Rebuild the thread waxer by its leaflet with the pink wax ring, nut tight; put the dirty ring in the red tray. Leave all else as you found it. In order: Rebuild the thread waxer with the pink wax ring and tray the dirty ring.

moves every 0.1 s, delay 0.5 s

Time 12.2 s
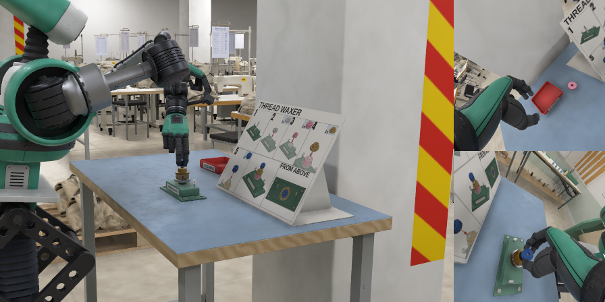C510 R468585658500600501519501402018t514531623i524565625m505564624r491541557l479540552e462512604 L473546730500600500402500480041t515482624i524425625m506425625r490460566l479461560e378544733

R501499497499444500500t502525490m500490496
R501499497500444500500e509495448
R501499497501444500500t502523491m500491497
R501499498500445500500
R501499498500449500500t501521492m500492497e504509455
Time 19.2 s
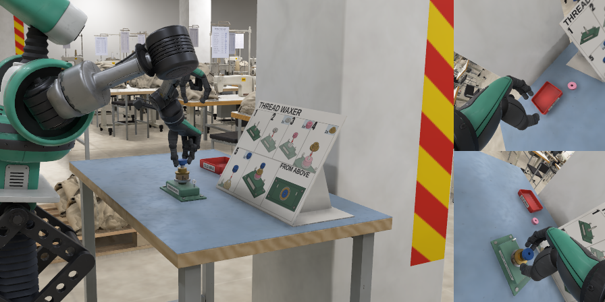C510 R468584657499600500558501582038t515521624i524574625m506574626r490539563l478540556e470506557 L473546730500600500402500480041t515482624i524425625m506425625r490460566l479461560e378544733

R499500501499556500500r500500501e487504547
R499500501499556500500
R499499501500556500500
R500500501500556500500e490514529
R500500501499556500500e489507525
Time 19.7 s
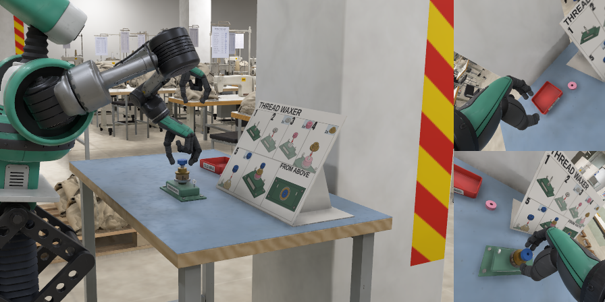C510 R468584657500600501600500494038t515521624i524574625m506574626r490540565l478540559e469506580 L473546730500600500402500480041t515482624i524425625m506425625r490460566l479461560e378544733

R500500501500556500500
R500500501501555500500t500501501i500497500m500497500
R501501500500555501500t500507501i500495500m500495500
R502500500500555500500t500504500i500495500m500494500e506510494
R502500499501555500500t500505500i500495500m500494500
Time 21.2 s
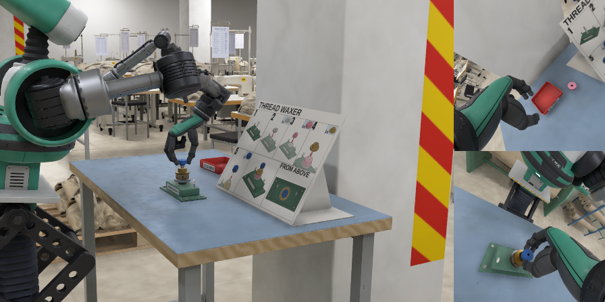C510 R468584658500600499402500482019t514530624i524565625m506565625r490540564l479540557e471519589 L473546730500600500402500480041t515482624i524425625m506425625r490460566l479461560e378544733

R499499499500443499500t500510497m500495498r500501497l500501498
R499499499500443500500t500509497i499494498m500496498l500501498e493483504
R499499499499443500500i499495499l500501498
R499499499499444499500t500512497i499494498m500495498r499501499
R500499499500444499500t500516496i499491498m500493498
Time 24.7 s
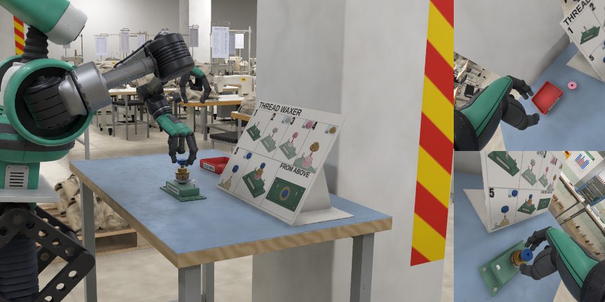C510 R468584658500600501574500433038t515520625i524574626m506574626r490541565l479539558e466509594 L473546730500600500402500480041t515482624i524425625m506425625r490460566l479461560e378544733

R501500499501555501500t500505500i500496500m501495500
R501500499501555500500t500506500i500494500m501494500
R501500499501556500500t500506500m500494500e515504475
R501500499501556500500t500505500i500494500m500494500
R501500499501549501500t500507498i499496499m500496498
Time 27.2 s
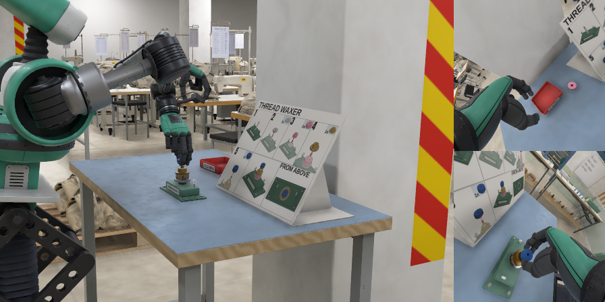C510 R468584658501600500552499415021t515530624i524566626m506564625r490541557l478541552e463511602 L473546730500600500402500480041t515482624i524425625m506425625r490460566l479461560e378544733

R500499499499445500500t501512497i498492498m500495499
R499499499499445500500t501510497i499493498m500496499
R499499500500446501500t501508498i499494498
R500499500500450501500t501506499m500497499e502507458
R500500499500454501500t501505499i499495499e498501471
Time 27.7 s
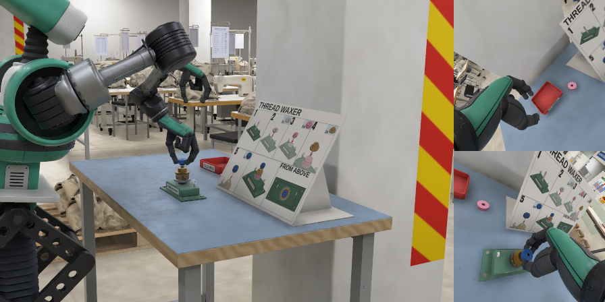C510 R468584657501600500600499503019t515530624i524565625m506563625r490542556l478541551e467503584 L473546730500600500402500480041t515482624i524425625m506425625r490460566l479461560e378544733

R499499500501469501500t500503500i500498500m500499500
R499499500501488501500t499500500i501500500m501500500
Rt500499500i500501500m500501500
Ri500502500m500502500
R499500500500515501500t501498500i500502500m500502500e503506503
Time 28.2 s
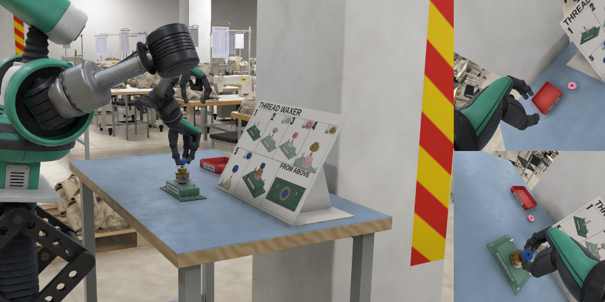C510 R468584657501600499553500585020t515530624i524566625m506564625r490543556l478541551e470504560 L473546730500600500402500480041t515482624i524425625m506425625r490460566l479461560e378544733

R499500500500534500500t500496500i500504500m500504500e508516511
R499500500500547500500t500493500i500506500m500508499r500500503l500499502
R500500500500554500500t500493500i500504500m500508499r500499504l501498505
R500500501500557500500m500504500r500498507l500499504
R500500501500557499500r500499504
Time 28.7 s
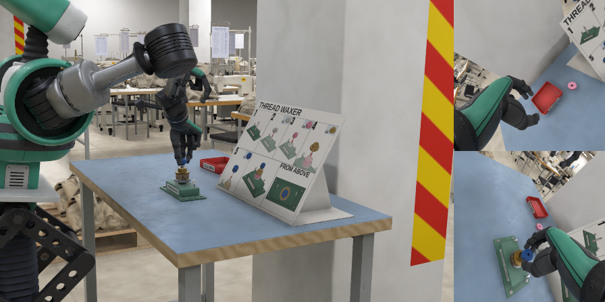C510 R468584657501600500537500593024t515528624i524568626m506566626r490543556l478541551e469505555 L473546730500600500402500480041t515482624i524425625m506425625r490460566l479461560e378544733

R500500500500557499500r500501503l500500502e488495555
R500500500500557500500r500500502
R500499501499557500500r500500502
R499500501499557500500l500500502e489514540
R499500500499557500500r500500502e488509532
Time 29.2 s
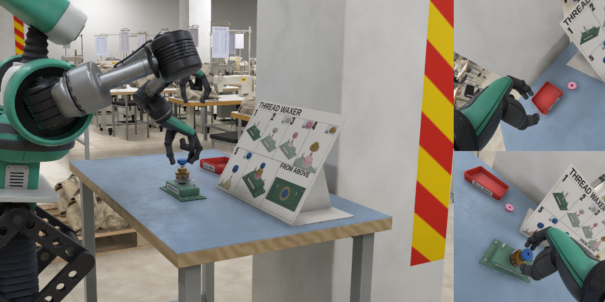C510 R468584657500600501596500528039t515521624i524573626m506575625r490541561l478540555e471507571 L473546730500600500402500480041t515482624i524425625m506425625r490460566l479461560e378544733

R500500500499557500500e487506528
R500498501500556500500r500499501l501500501
R500499500500556500500
R501500499500556500500t500505500i500494500m500494500l501499501
R501500500500555500500
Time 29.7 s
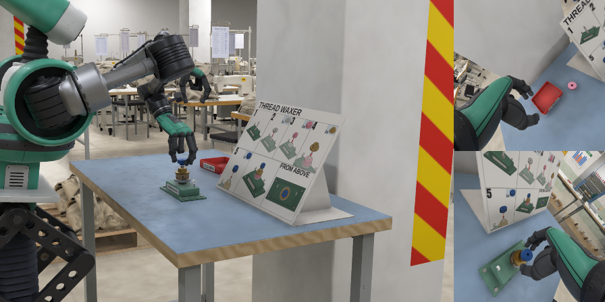C510 R468584658500600501572501431039t515520624i524573626m506574626r490541564l478540558e466510595 L473546730500600500402500480041t515482624i524425625m506425625r490460566l479461560e378544733

R501500500501555500500t500505500i499494500m500494500e509511491
R501500499501555500500t500504500i499495500m500494500
R501500498501555501500t500504500
R501500498501556501500i500497499m500498499e516498466
R500499499501545500500t501511497i499493498m500495497r500500498l500501498
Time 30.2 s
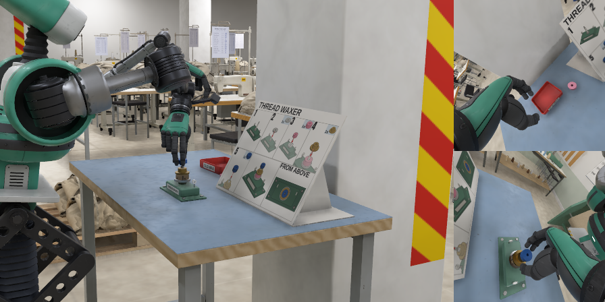C510 R468584658501600500475500403034t515522624i524571626m506571626r490540566l479539560e463517604 L473546730500600500402500480041t515482624i524425625m506425625r490460566l479461560e378544733

R500499500501523500500t502517495i499490497m500492497r500500497l501500497
R500499500501496501500t503516495i499492497m500493497l501500497
R499499500501468500500t503513496i499492498m500494498r500500497l501500497
R499499500500451500500t502509498i499493499m500496499r500500497
R499499500499445500500t501510498m500496499l500500498
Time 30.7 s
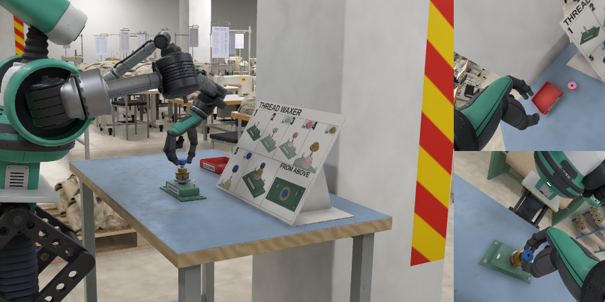C510 R468584657501600499403501477022t514528624i524564625m506565625r490540565l479539559e471519590 L473546730500600500402500480041t515482624i524425625m506425625r490460566l479461560e378544733

R499499500499444499500t500512497i499492498r500500497l500500498
R499499500500443499500t500511497i499493498l500500498e487487517
R499499500500443500500t499508498i499494498m500498499r500501497l500501498
R499499500499444500500t499506499i499496499m500499500l500501498
R498500500499444499500t499504499l500501499
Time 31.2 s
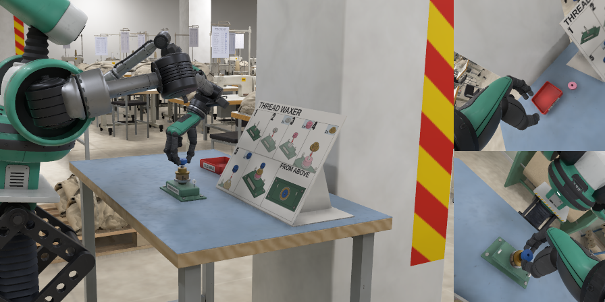C510 R468584658500600500423500436020t516529624i524564626m506563625r490540561l479539555e468520596 L473546730500600500402500480041t515482624i524425625m506425625r490460566l479461560e378544733

R498499499500443499500t499503499i500497499m501500500r499502500l500501500
R499499499500443500500r499501502l500500502
R499500499500443500500t499502499i500497499m500501500r500500503l500500503
R499500499500444500500t499504499i499496499m500499500l501499503e506481470
R499500499500444500500t500507498i499494498m500498499l501500501
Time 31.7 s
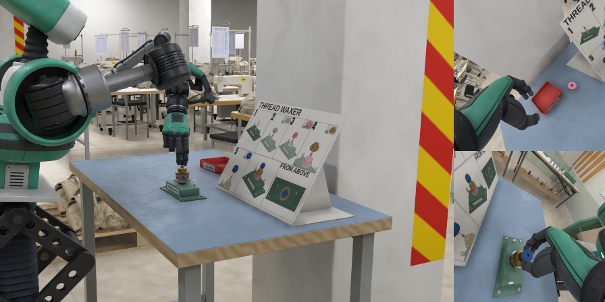C510 R468584658500600500516500401021t516528624i524564626m506564625r490541558l479540552e463515603 L473546730500600500402500480041t515482624i524425625m506425625r490460566l479461560e378544733

R499499499500444500500t500511498i499492498m500495499r500501498l500500498
R499499499500444500500t500512497i499491498m500495498
R499500499500443500500t500513496r500501497
R499500499500443500500t502510497i498493498r500501498l500501498e506503448
R499500499500446500500t502507498i499494498m499498499r500501498
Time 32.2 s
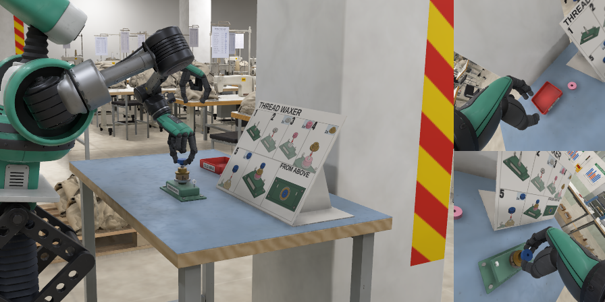C510 R468584657500600500594500465022t515528624i524565626m506564625r490541560l479540555e465505592 L473546730500600500402500480041t515482624i524425625m506425625r490460566l479461560e378544733

R499500499501450500500t502505499i499495498
R499500499501456501500e499504472
R500496499501472501500t502508498i499493498m500497499
R499493500501489501500t502510498i498491498m500495499
R499494500t502512497
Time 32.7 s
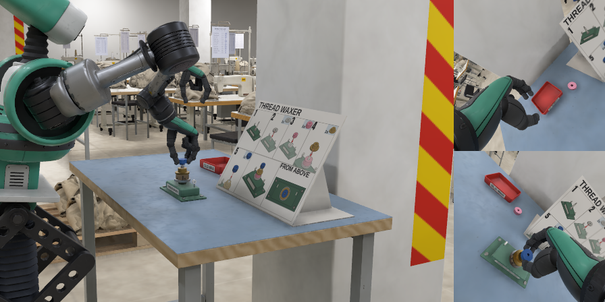C510 R468584657501600499577500563020t514529624i524564626m507564625r490543557l478541552e470503567 L473546730500600500402500480041t515482624i524425625m506425625r490460566l479461560e378544733

Rt502508498i499493498m500498499
Rt502506498i499494498
Rt502504499m500499499
Rm500499500r500500501l501500501
Rt502507499m500498500
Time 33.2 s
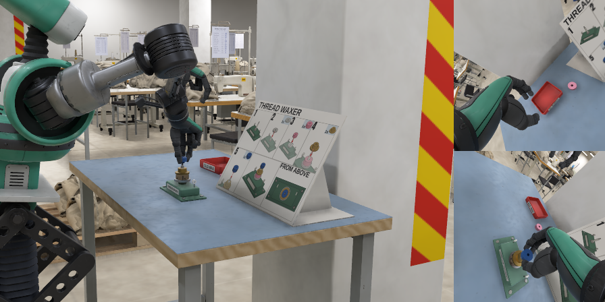C510 R468582657500600500535500594020t515529624i524565626m506563625r490543556l478541551e469505555 L473546730500600500402500480041t515482624i524425625m506425625r490460566l479461560e378544733

Rt502509498i499493498m500497499r499500500
Rl500500499
Rt502508498m500498499 L499500499
R499494499t502507499m500499500r500500499 L499502491500501500500
R500488498 L499505481500502500500
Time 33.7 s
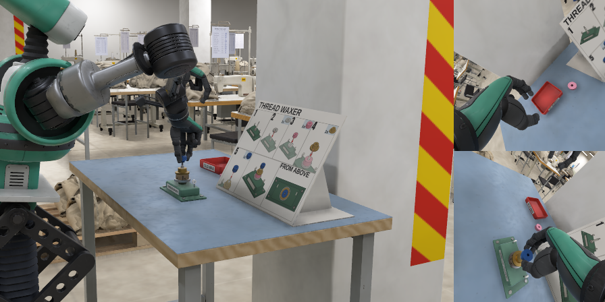C510 R468582657500600500535500594021t515528624i524564625m506564625r490543557l478541552e469505555 L473546730500600500402500480041t515482624i524425625m506425625r490460566l479461560e378544733

R507484489500503500500i499494499e494493486 L498509467500503500500
R516483477500507500500t501506499i499495499e492496474 L497512457500504500500
R523488466500510500500t501505499m501500500r500500501l500500501e491502464 L497514452500505500500
R527496459500512500500t501503499i499496499r500499502l501500502 L498514450500505500500
R529500457500513500500r500499503l501499502e491521458 L498515450500504500500
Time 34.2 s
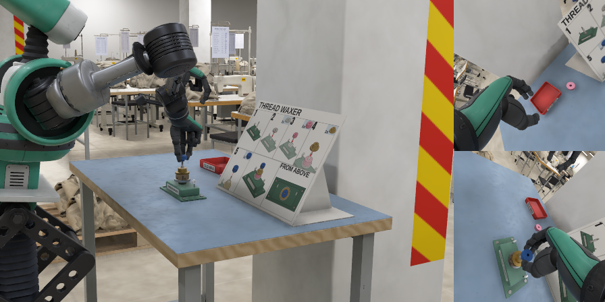C510 R468579657500600500535500594021t515528624i524564625m506563625r490543556l478541551e469504554 L473547726500600500402500481041t515482624i524425625m506425625r490460566l479461560e378544733

R530500457499513500500l501499502e489523459 L497515451499504500500
R530500458499513500500t501503499i500496499r500500502l500499502e487523463 L497516451499505500500
R530499458499513500500t501505499e486526466 L497515451500505500500
R529500458499513500500t501506499i500495499m499499500e484524468 L497515450500505500500
R530500457500513499500t501508498i499494498m499498499r500500499l501501499e482519473 L497515450500505501500
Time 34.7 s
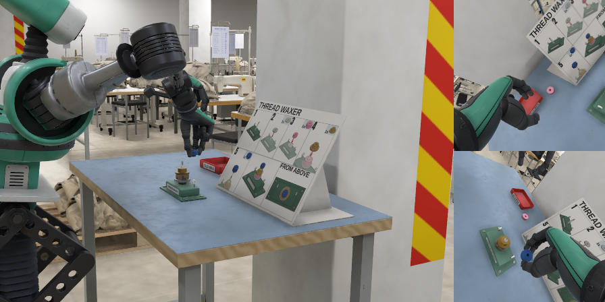C510 R479575641500600501550499587021t515528624i523565626m507564625r490542558l478541552e465505539 L471554704500600501401500488042t515482624i524425625m506425625r490460566l479461560e379548732

R529502459500512499500r500501498l501501498e483519477 L497515451500505501500
R527505462500511500500t501506499i499495499m500499500e485520481 L497516453499504500500
R523515467499510500500i499495499l500500499 L498522463499503500500
R518523474499508500500r500500499 L499527474500503500500
R512528484499505500500t501505499 L499526486
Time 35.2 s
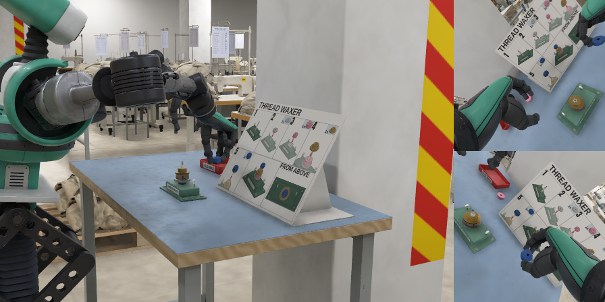C510 R495575618500600500569500572021t515528624i524564626m506564625r490542560l478540555e457518519 L469563677500600500400501497042t515482624i524425625m506425625r490460566l479461560e386554727

R506530492t501504499i499496499m500500499r500499500l500500501 L499522495
R502526497500501499500r500499501 L499513500
R500520499t501503499r500499502
R500512500t501504499l501499501
R500504500t501505499
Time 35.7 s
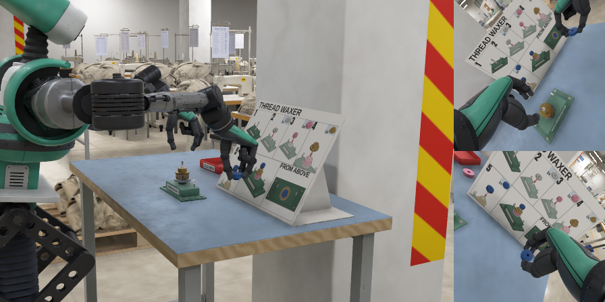C510 R507583600500600500581500558021t515528624i524564626m506563626r490542558l478541553e450528510 L468575657500600501400500504042t515482624i524425625m506425625r490460566l479461560e394559720

Rt501507498i499495498m500499500
Rt501508498i499494498r500501498l500501499
Rm500498500l500501498
Rt502510498i499492498m500497499r500501498
Rr500501498l500501498
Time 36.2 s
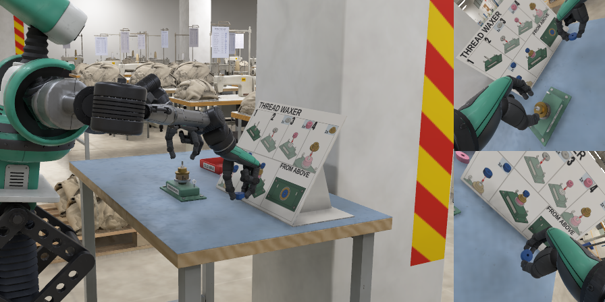C510 R508594598500600500582500557022t515528624i524564626m506564625r490541560l479540554e450530510 L468579657500600500400500504042t515482624i524425625m506425625r490460566l479461560e393562720

hold
Rt501508498i499493498m500498500r499501498 L500501500
Rt501507498m500499500 L499508500
Ri499494499 L498517501t500497500i500502500m500502500
Rt501506499i500495499r500500501 L498521501t500491500i500508500m500507500e491506503
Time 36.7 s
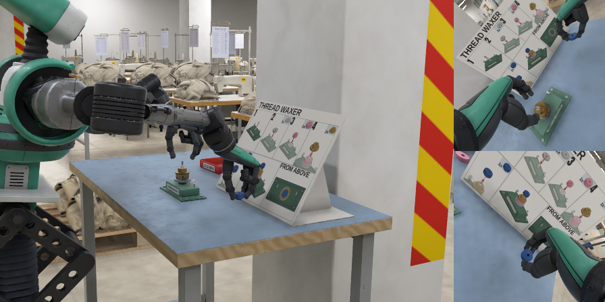C510 R508594599501600500582500557020t515529624i523564625m506563625r490542558l478541552e450530510 L468579657500600500400500504042t515482624i524425625m506425625r490460566l479461560e393562720

Rr500499501l501499501 L499521501t500487500i500512500m500511500
Rt501505499m501500500r500499502 L499514500t500495500i500506500m500505500
Rt501504499r500499502l501499502 Lt500495498i500503499m500502499r500500499l500500499
Ri499496499 L500500500500500499500t500493498i500503499m500502499r500500497l500500498
Rm499500500r500500502l500500502 Lt500491498i499504499m500504499l500500497
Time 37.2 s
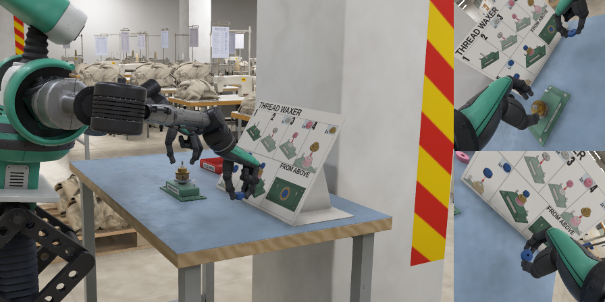C510 R508594599501600500582500557021t515528624i524564626m506563625r489543556l478542551e450530510 L468584657500600500400500504039t515480624i524426625m506426625r490460566l479461560e391564720

L500500500t501492498i499504499r500500497
Lt501491498i499503499m500504499r500500497l501499497
Rt502504499m500498499r500499501 Lt501490498i500504499r500500497
Lt501489497m500505498r500500497l501499498
L500496500t501488497i500505499m500506498r500500497l500500498
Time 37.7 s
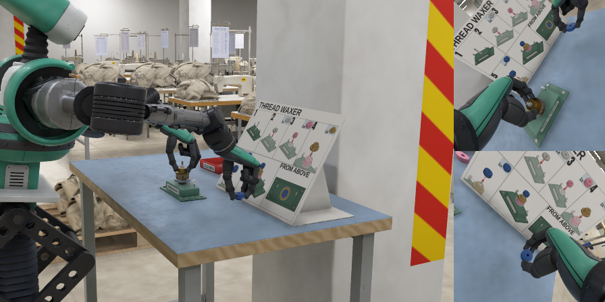C510 R508594598501600500582500557021t515528624i524564626m507564625r490542559l479541553e450530510 L468589657501600500400501504020t515470624i524436625m506434624r490460564l479461558e389565721

L501489500t501486496m500507498r500499498l500500498
Rt501507499i499495499r500500499 L501479500t501485496i499506499r499499498l500499498
Ri499494498r500501498l501500499 L500471500t500484495m500507497
Rt501508498m500498499 L498470496500503500500i499506498m500507497r500499498l500499499
Rt501506499r500501498l500500499 L492476488500508500500
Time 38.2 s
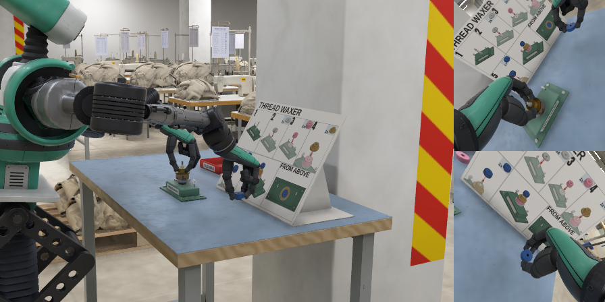C510 R508594599501600500582500557021t516528624i524564626m506563625r490541561l478541554e450530510 L467589657500600500400500504018t515469624i524437625m506435624r491460560l479460554e389565721

Ri499495499m500499500 L487484481500513500500m500508497r500499499l500499499
L484492476500517500500
Rt501506499r500500501 L482498474500518500500
Rt501504499i499496499l501500501 L482503473500518500500r500499499
L483508473500518500500
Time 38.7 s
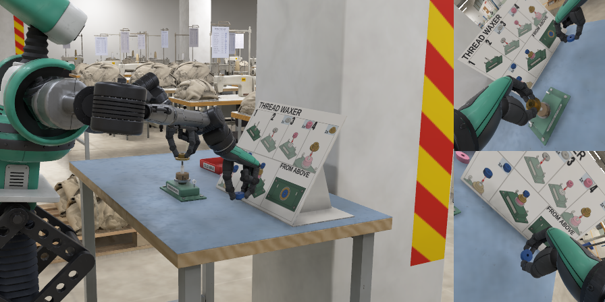C510 R508594599501600500582500557020t516528624i524564625m506563625r490542559l479541554e450530510 L467577656501600500400501507017t515468624i524437625m506435625r490459557l479459552e392562720

Rt500504499m501500500r500499501 L483513474499518500500e499506498
Rt500503499r500499501l500499501 L485518478499515500500
Ri500497499r500499502 L488522484500511501500
Rl500499502 L492523488500508500500
Rt501505499i500496499m499499499 L495523492500505500500
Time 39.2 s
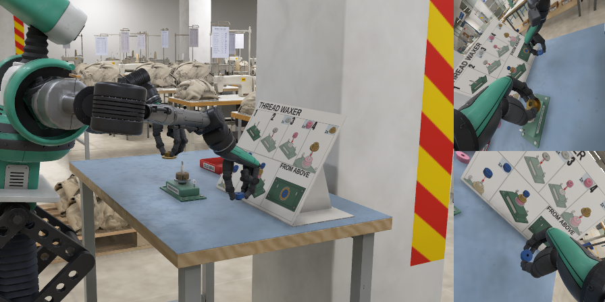C510 R508594599501600500582500557021t516528624i524564626m506563625r490542559l478541554e450530510 L458575643501600501407500538017t515468624i524438625m506435625r490458556l478458551e394562719

Rt501507499l501500500 L497521496500503500500
Rt501508499i499495499m499498500r500501498l501501498 L499519499
Rt501509498m500498499 L500518500
Rt501507498r500501497l500501498 L499518500
Rt501505499i499495499m500499500 L499517500
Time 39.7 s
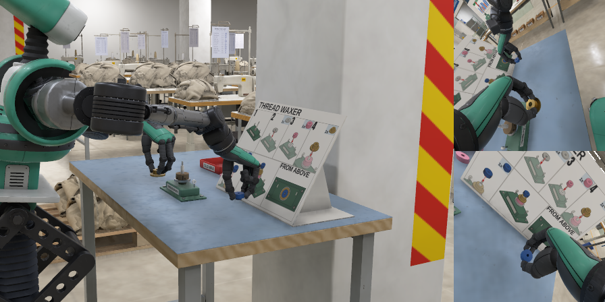C510 R508594599501600500582500557022t515527624i524564626m507563625r490541561l478539556e450530510 L451587633500600500418500558017t515468624i524438625m506435625r490458556l478458551e393566717

Rt501504499i499496499r500500499 L500516500
Rr500500501l500500501 L500516499
L500515500
Rt501503500r500500502 L499512500t500492497i499503499m500505498
Rm500500499r500499502l501499501 Lt500499500i500501500m500501500
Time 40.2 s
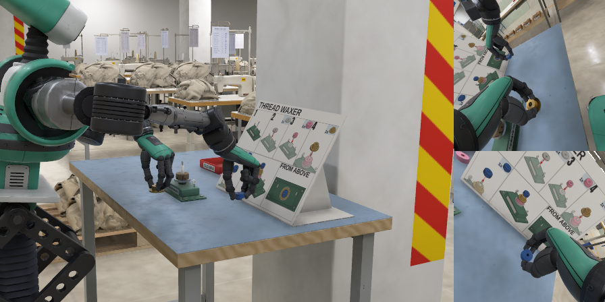C510 R508594599501600500582500557021t515528624i524564626m506563625r490542559l479541553e450530510 L451598632500600500419500559017t515468624i524438625m506435625r490458556l478458551e388571717

Rt501503500i500497499l501499502 Lt500501500i500499500m500499500
Rt500503499m500501500r500499502 L500500500t500501500i500498500m500498500
Rl500500502 Lt500501500i500497500m500498500
Rt500502499 Lt500502500i500497500m500497500
Rt501504499m500499500r500500501 Lt500506500i500495500m500495500r500502502l500501501
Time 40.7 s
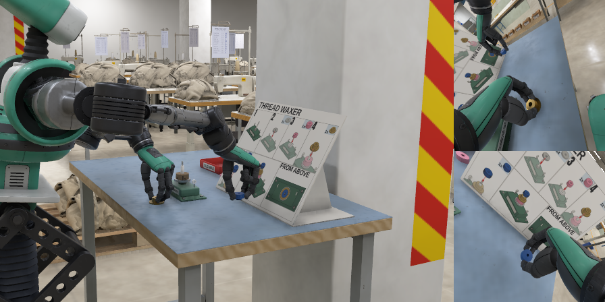C510 R508594599501600500582500557021t515527625i524564626m506563625r490541561l479540554e450530510 L451605632500600500419500559018t515469624i524437625m506435625r490458556l478458551e386574717

Rt501506499i499497499m500498499r499500500 L500497500t500506500r500502506l501502505
Rr500501499l500500499 L500489500i500497500l500501504
Ri499496499r500501498l500500498 L500478500i500498500m500500501l501502504
L500465501m500501500r500500502l501502503
Rt501507499i499495499r500500498l500501498 L502455504500498500500t500505500i500495500m500497500r500500502e515481503
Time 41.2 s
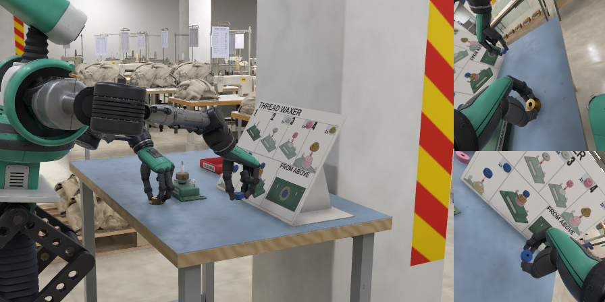C510 R508594599501600500582500557022t515527624i524564626m506564625r490540563l479540557e450530510 L451605632500600500419500559024t515472624i524434625m506432625r490458556l478458551e386574717

Rr500500498 L507453510500493500500t500510501i500490501m500491500r500500502l500500502e515478503
Rt501506499 L512457518500488501500t500509500r500500502
Rt501504499i500496499m500499500 L516468524500484501500r500500502
L518480526500482500500l500500501
Rr500500501 L518490527500481500500
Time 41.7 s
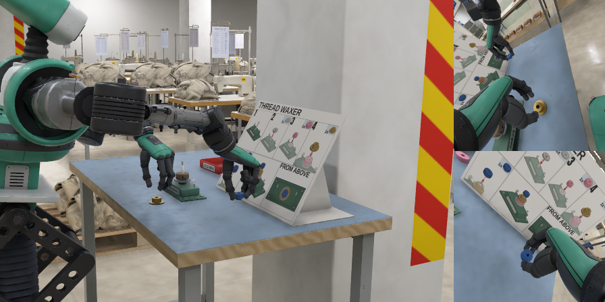C510 R508594599501600500582500557021t515528624i524564626m506563625r490541561l478540555e450530510 L451593633501600500419500559033t515477624i524429625m506429625r490460563l479461557e389571717

Rt501503499l501499501 L518496528500481500500
Ri499497499m501500500r500500502 L518499528500481500500
Rl501499502 L517504526501483500500
Rt501505499m500499500 L512515519501487500500
Rt501506499i499496499 L508526512500491500500
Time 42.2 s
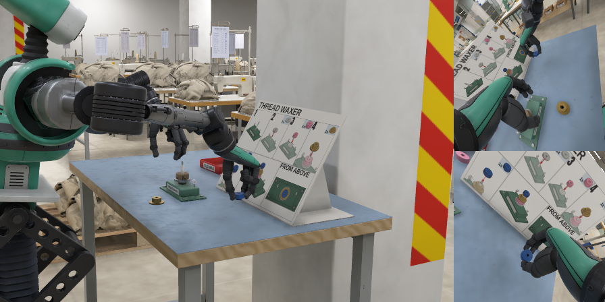C510 R508594599501600500582500557021t515528624i524564626m506563625r490541559l478541554e450530510 L459576643500600500407500536051t515486624i524420626m506420625r490460565l479461559e394562719

Rt501507499m499498499r500500499l500501499 L504530506
Rr500500498l500501498 L500530502t500496501i500505500m500504500
Rt501505499 L499526500t500490501i500510500m500510500e492507501
Rm500499500 L499520499t500498500i500501500m500501500
L500510499t500492499i499504499m500504499r500500499l500499499
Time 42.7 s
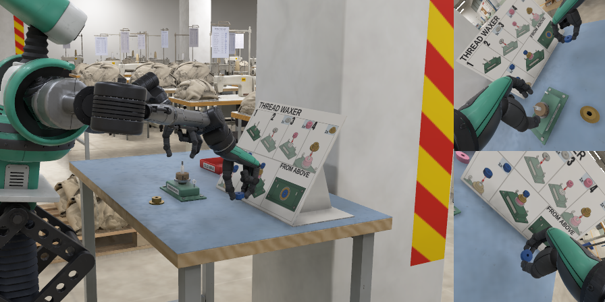C510 R508594599501600500582500557021t515527624i524564626m506563625r490541562l479540556e450530510 L467580656500600500400500506052t515486624i524420626m506420625r490460566l479461559e393562720

Lt500497500i500505500m500504500r500500501l500499500
Lt500496500i500506500m500505500l500500501
Rt501504499r500500501l500500501 Lt500502500i500505500m500505500
Ri500496499 Lt500495499i500502499m500501499
Lt501489498i499504499m500503499r500500497l501500497
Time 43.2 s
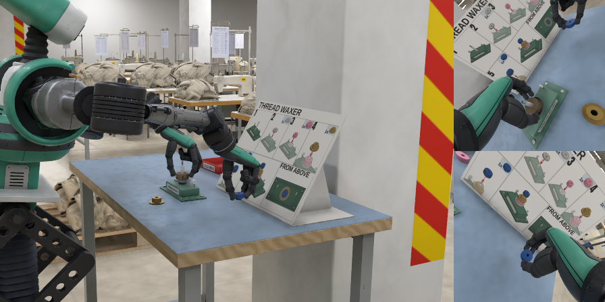C510 R508594599501600500582500557021t515528624i524564626m506563625r490541560l479540554e450530510 L468593657500600499400500504041t515481625i524425626m506425626r490460566l479461559e388567720

Rt501505499 L500498500t501485497i499504499m500503499
L500492500m500505499
L500484500t501487497i500507498m500506498r500500497l501500497
L500477500t501486497i500508498m500507498
L500474500t501484496m499508497r500500497
